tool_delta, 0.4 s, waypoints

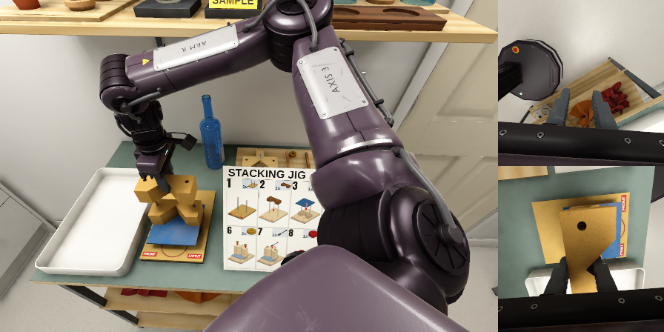R -210 457 382, 0 100 0, -5 0 -100, 31. L -430 481 -37, 0 100 1, -75 0 66, 30. Base. Head -49 46. Camera 1512, 0 72 69, 100 0 0

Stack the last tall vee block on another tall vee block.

R500500504499500500488 L500500500500500500500 B500500500
